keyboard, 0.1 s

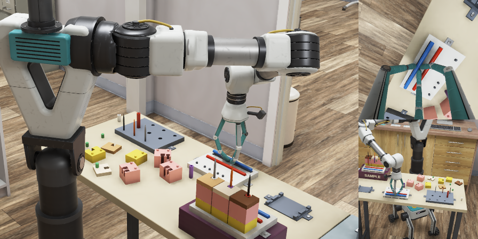R 192 872 1569, 0 100 0, -72 0 -70, 10, tips 0 -13 199, 9 7 198, -7 7 197. Base. Camera 902, 1 42 91, 100 -3 0

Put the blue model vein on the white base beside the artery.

> x10
